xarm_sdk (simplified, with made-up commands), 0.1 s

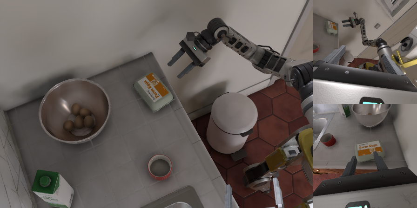R 420 -447 146, 79 22 -57, 33 -94 9, 50. L 382 77 370, -35 -90 -27, -88 22 42, 110. Camera 662 256 1345, -10 -44 -89, -96 27 -2
right.set_servo_cartesian([419.9, -447.2, 146.3, 171.1, -54.5, 26.4])
right.set_gripper_position(384)
left.set_servo_cartesian([382.4, 76.7, 369.7, 123.0, -60.0, -50.6])
left.set_gripper_position(850)

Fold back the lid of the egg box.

right.set_servo_cartesian([428.5, -457.7, 110.6, 176.8, -53.1, 22.3])
